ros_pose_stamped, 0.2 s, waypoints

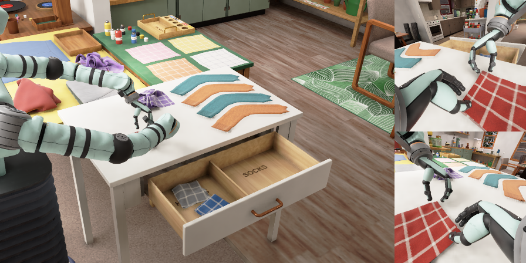R 597 -50 879, -38 44 -81, 86 49 -13, 22, tips 13 21 104, 18 57 106, 3 56 105. L 598 56 884, -37 -44 -81, -86 50 12, 22, tips 13 -22 104, 17 -57 106, 3 -56 105. Base. Camera -34 -1321 1853, 46 70 -55, 84 -54 2
right_pose: {position: {x: 0.5974, y: -0.0504, z: 0.8793}, orientation: {x: -0.493, y: -0.814, z: -0.096, w: 0.290}}
right_gripper: {position: 0.0225}
right_thumb: {thumb_x: 0.0127, thumb_y: 0.0214, thumb_z: 0.1044}
right_index: {index_x: 0.0176, index_y: 0.0567, index_z: 0.1055}
right_middle: {middle_x: 0.0033, middle_y: 0.0563, middle_z: 0.1048}
left_pose: {position: {x: 0.5979, y: 0.0561, z: 0.8844}, orientation: {x: 0.491, y: -0.816, z: 0.099, w: 0.288}}
left_gripper: {position: 0.0224}
left_thumb: {thumb_x: 0.0129, thumb_y: -0.0217, thumb_z: 0.1045}
left_index: {index_x: 0.0175, index_y: -0.0570, index_z: 0.1055}
left_middle: {middle_x: 0.0032, middle_y: -0.0565, middle_z: 0.1051}
base: {forward: 0.0000, left: 0.0000, turn_left: 0.000}

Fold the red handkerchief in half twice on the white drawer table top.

right_pose: {position: {x: 0.6073, y: -0.0505, z: 0.8848}, orientation: {x: -0.491, y: -0.819, z: -0.103, w: 0.277}}
right_thumb: {thumb_x: 0.0124, thumb_y: 0.0208, thumb_z: 0.1044}
right_index: {index_x: 0.0176, index_y: 0.0573, index_z: 0.1051}
right_middle: {middle_x: 0.0036, middle_y: 0.0566, middle_z: 0.1057}
left_pose: {position: {x: 0.6068, y: 0.0562, z: 0.8891}, orientation: {x: 0.493, y: -0.818, z: 0.104, w: 0.278}}
left_gripper: {position: 0.0226}
left_thumb: {thumb_x: 0.0128, thumb_y: -0.0210, thumb_z: 0.1047}
left_index: {index_x: 0.0174, index_y: -0.0569, index_z: 0.1055}
left_middle: {middle_x: 0.0035, middle_y: -0.0570, middle_z: 0.1053}
base: {forward: 0.0000, left: -0.0001, turn_left: 0.000}
